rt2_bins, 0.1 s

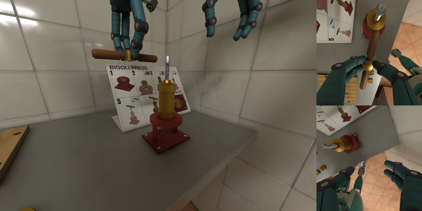R 502 -171 328, 1 0 -100, 19 -98 0, 69, tips 0 -44 145, 12 43 146, -12 42 147. L 465 63 273, 1 0 -100, -72 -69 0, 14, tips 0 15 145, 12 -14 147, -12 -18 146. Base. Head 0 17. Camera 196 0 229, 96 0 -30, 0 -100 0

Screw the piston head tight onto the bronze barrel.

0 124 108 124 129 129 128 115 128 128 128 128 128 128 128 128 128 136 116 141 128 128 128 255 128 128 128 128 128 128 128 128 128 128 128 128 128 128
